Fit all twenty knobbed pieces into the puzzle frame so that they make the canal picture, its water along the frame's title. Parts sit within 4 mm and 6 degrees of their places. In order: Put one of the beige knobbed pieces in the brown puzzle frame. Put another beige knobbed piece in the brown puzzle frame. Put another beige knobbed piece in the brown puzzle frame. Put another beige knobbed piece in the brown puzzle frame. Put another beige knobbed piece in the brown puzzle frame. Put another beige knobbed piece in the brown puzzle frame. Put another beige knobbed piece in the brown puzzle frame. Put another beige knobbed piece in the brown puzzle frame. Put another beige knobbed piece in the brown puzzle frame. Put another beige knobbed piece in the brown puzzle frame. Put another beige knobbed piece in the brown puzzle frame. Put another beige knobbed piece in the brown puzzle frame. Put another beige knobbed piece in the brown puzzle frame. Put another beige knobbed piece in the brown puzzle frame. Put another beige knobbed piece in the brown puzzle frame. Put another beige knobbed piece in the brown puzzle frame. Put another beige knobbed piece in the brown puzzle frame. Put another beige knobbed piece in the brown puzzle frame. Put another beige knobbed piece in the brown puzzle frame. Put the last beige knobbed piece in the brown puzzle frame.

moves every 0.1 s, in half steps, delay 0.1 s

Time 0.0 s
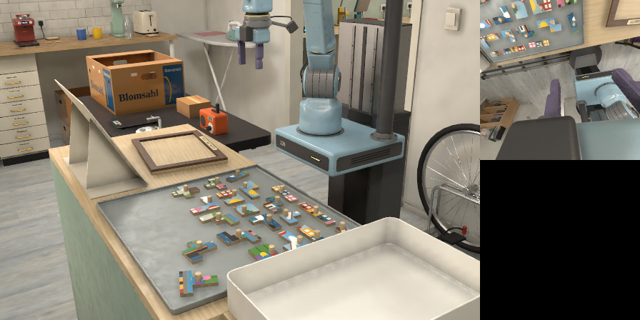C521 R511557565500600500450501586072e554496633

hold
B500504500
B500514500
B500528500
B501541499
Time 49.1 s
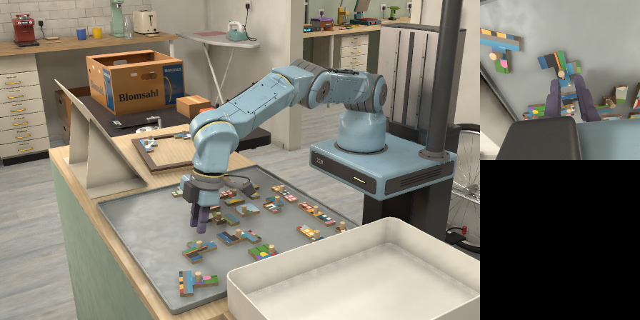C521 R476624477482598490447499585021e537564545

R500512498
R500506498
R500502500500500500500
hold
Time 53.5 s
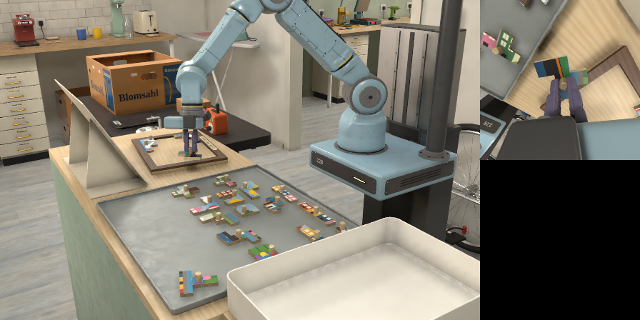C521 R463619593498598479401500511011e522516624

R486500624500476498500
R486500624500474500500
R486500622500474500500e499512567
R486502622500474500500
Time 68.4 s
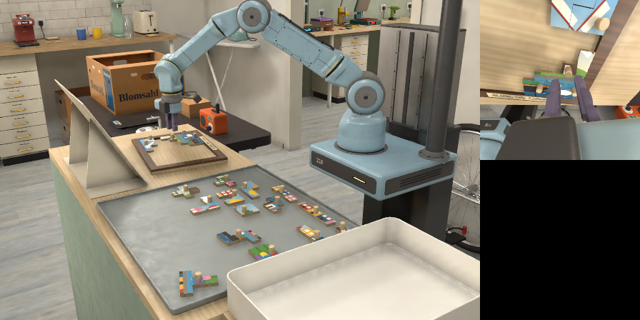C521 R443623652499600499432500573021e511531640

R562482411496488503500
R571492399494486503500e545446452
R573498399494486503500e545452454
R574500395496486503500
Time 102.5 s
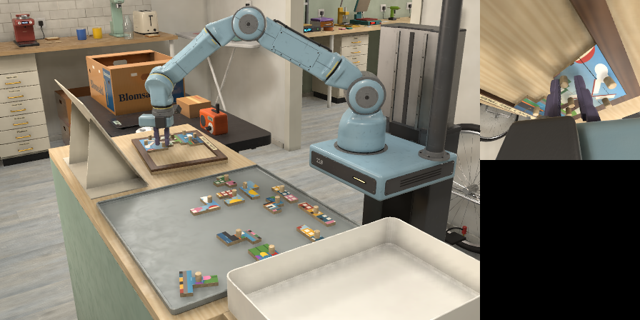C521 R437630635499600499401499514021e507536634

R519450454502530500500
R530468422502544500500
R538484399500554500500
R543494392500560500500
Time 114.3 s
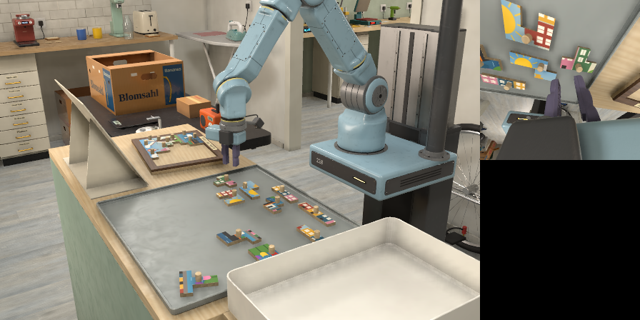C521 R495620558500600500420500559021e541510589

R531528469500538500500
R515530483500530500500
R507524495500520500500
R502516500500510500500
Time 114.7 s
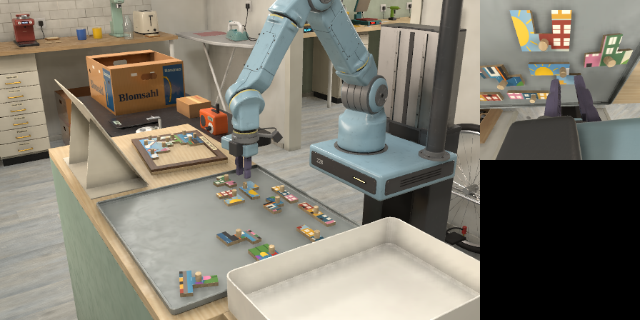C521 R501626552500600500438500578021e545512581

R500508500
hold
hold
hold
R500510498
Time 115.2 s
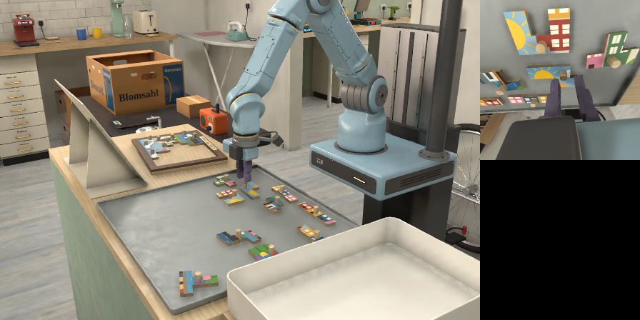C521 R501628552500600500440500580021e544513579

R500518498
R500522500500498498500
R500520502
R500514500500500500500
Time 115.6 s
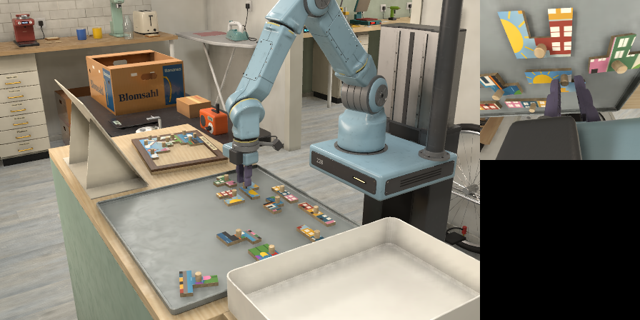C521 R501632552500600500439500579021e543515578

R500508500
R500504502
hold
hold
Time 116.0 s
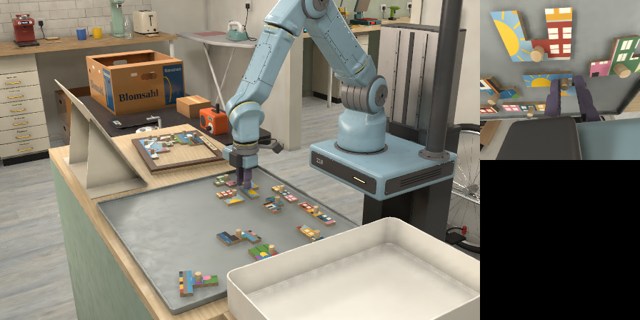C521 R501633552500600500439500580021e541516578

hold
R500500500500500500479
hold
hold
hold
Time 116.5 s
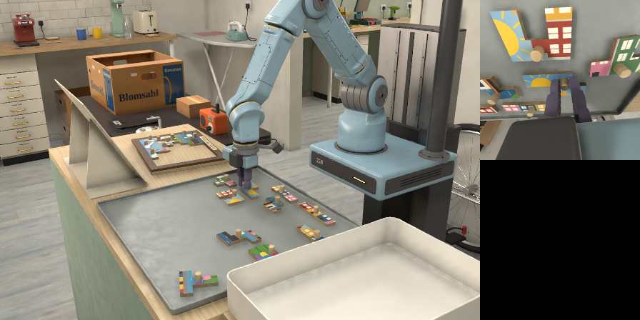C521 R501633552500600500439500580011e541516578

hold
hold
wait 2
R500484500
R498468500
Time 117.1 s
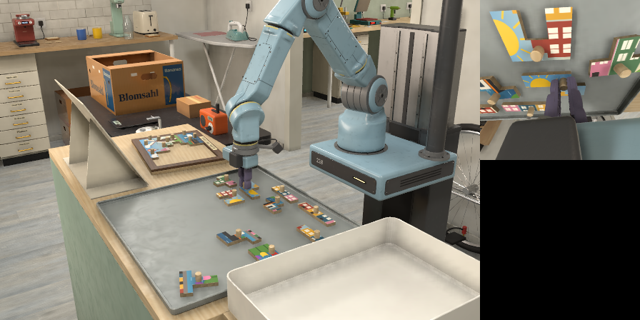C521 R501633552500600500439500580010e541516578

R489450508
R475444520
R450452543500502500500
R427466561500504500500
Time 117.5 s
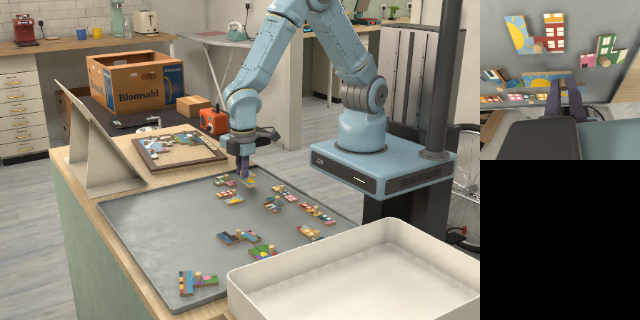C521 R498622555500600500439500580010e544511584

R416484568
R412496571500502500500
R413500573500504500500
R414502571e452526528
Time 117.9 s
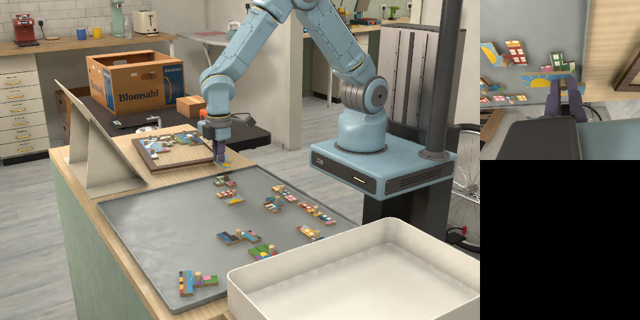C521 R482619568500600500441500581010e537513591

R413500573500502500500
R414500571500504500500
R413500573
R414502571500502502500
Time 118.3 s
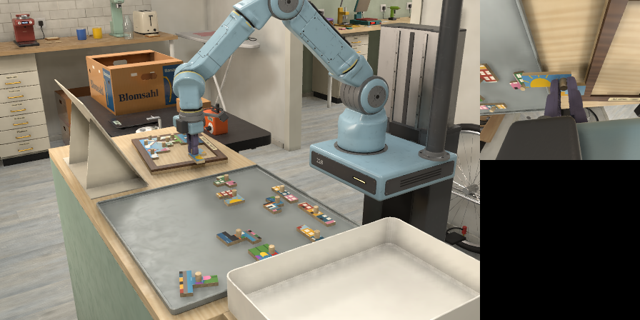C521 R463619584501600500443500582010e526519598

R416502568500504500500
R418502566500504500500
R427508561
R441516550500502502500
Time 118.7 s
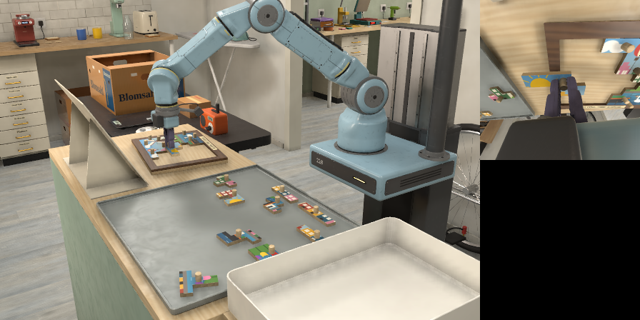C521 R445620599501600500445500583010e515528606

R459524533500504502500
R475528520
R489528510
R498522502
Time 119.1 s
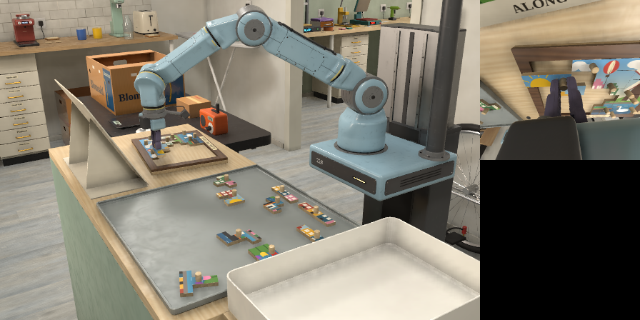C521 R435624607500600500446500584010e508537610

R500514498
R500510500
hold
hold
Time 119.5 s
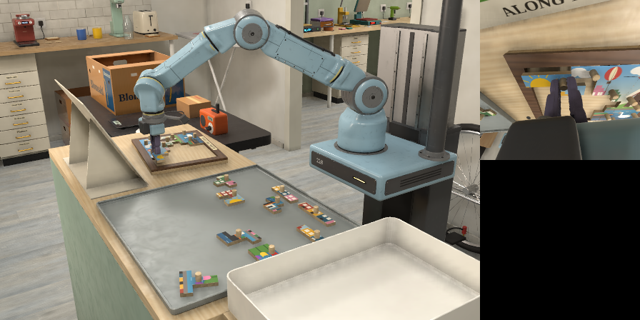C521 R434628608500600500446500584010e506539610

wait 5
R500502498
R500506498
R500508498
R500508500
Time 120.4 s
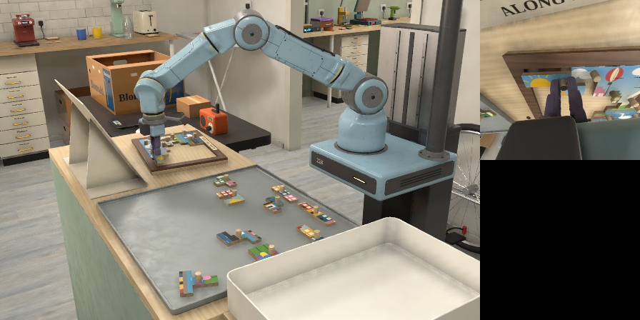C521 R434629607500600500447500585010e506539610

R500506500
R500506500
R500506500
R498508498
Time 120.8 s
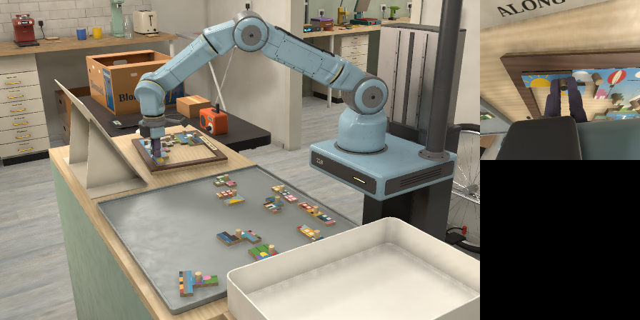C521 R434630607500600500447500584010e506540610

R498508498
R498506498
hold
hold
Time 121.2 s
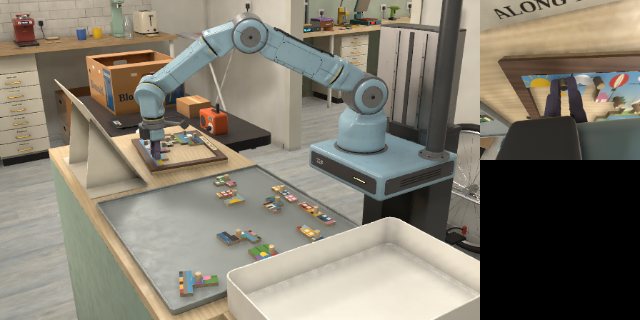C521 R434632607500600500446500584010e505541610

hold
R500500500500500500510
hold
hold
hold
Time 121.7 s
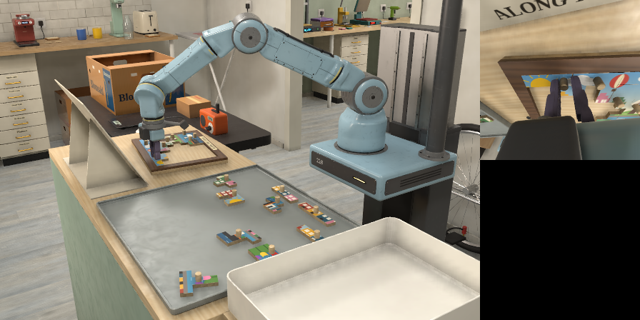C521 R434632607500600500447500585020e505541610

R500492500
R500478500
R505460493500498500500
R514446484500494500500
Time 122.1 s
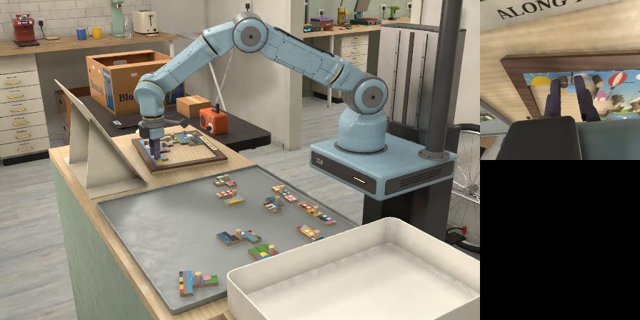C521 R434630607500600500447500585021e506540610

R533450464500488500500
R555468438500484500500
R573484415500480498500
R582494406500476498500
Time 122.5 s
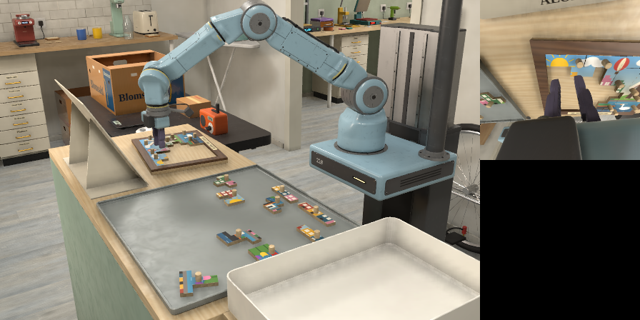C521 R443620597500600500439500579021e515528605

R585498403500476500500
R587500403500476500500
R587498401500476500500
R585500403500476500500
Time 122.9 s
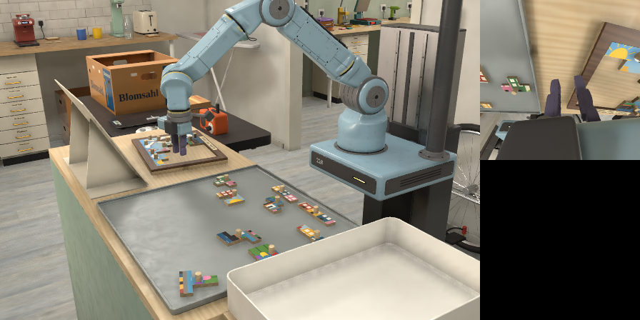C521 R459619578500600500427500568021e523522598

R587500403500476500500
R587500403500476500500
R587500401500474498500e546488448
R583500403500476500500e545492450
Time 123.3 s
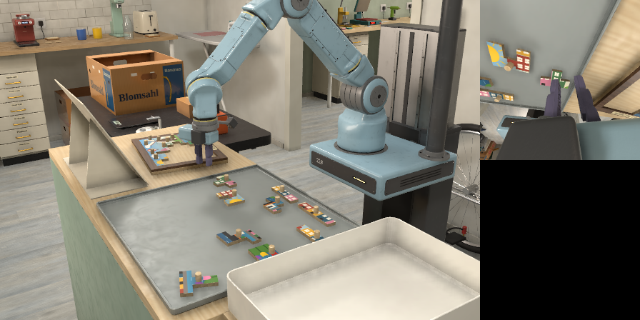C521 R478619557500600500416500554021e533517588

R587500401500476500500e543496452
R589500400500476500500
R585500403500476500500
R583500403500476500500
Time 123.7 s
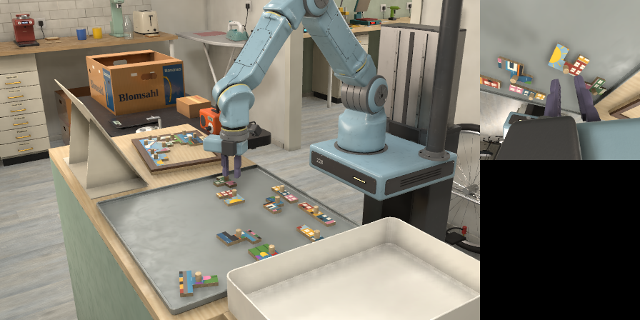C521 R497619536500600500407500537021e543515577

R585500403500476500500
R585500403500476498500
R587500403500476498500
R584500405500476500500
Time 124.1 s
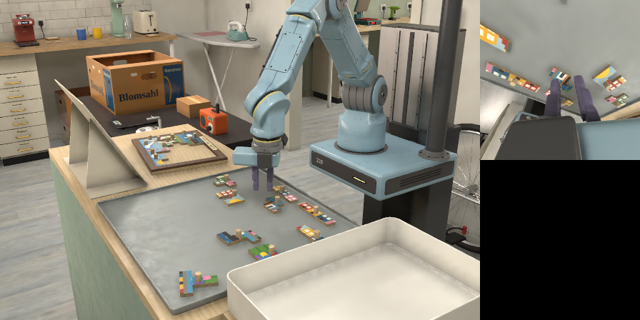C521 R516619514500600500402500520021e551518567

R582504407500476500500
R572508417500476500500
R558516434500476500500
R543524452500478500500
